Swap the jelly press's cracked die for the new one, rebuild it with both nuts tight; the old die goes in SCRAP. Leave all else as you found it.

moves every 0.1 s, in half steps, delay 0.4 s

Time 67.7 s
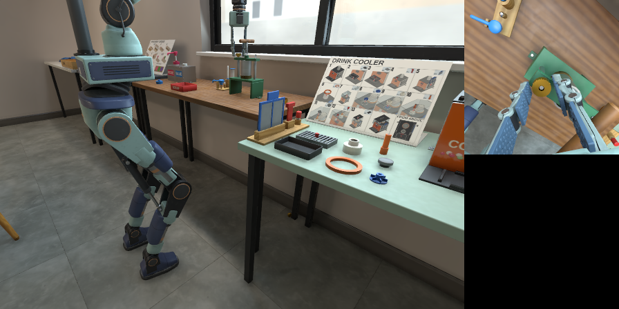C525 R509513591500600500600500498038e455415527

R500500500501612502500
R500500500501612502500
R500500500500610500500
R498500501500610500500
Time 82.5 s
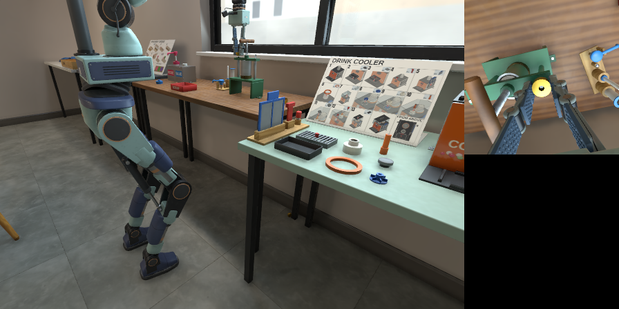C525 R509512591500600500428500569027e466421517

R465490479500526500500
R443510468500544500500
R430528460500556500500
R424540456501562502500
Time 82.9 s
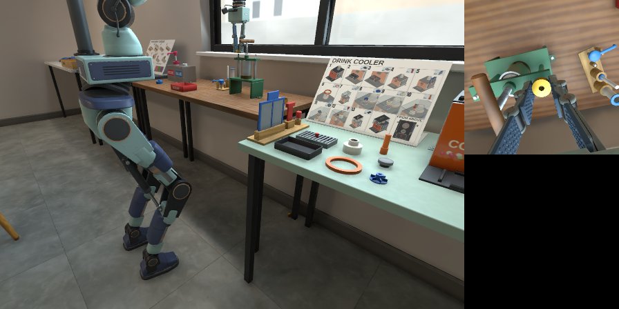C525 R508508591500600500429500570027e465420517

R424548456501564502500
R431558457499564503500
R438568465499564503500
R452582473498564501500
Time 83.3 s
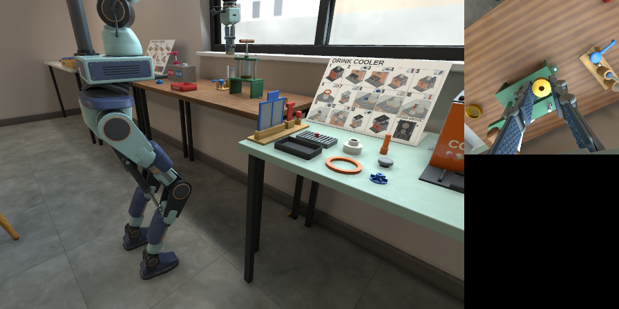C525 R496512583501600500457500590027e458411512

R465590479500562500500
R476596487500564500500
R486598492500564500500
R495596498500562500500
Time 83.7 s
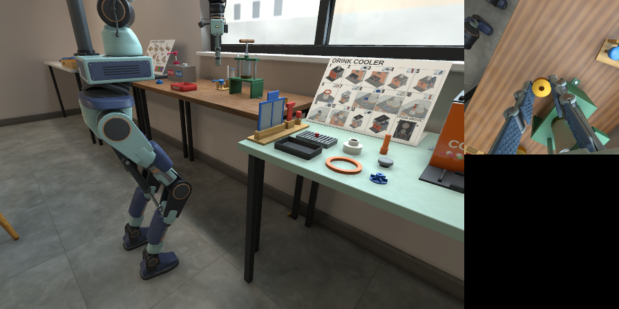C525 R481525575500600500504500600027e449404510

R500588500502556499500
R500568500502540499500
R500550500500524500500
R500532500500512500500
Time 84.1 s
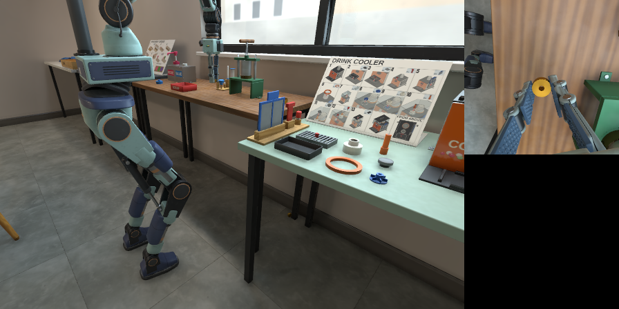C525 R476547572500600499549501587027e452408519

R500520500
R499510498
R500506500
hold
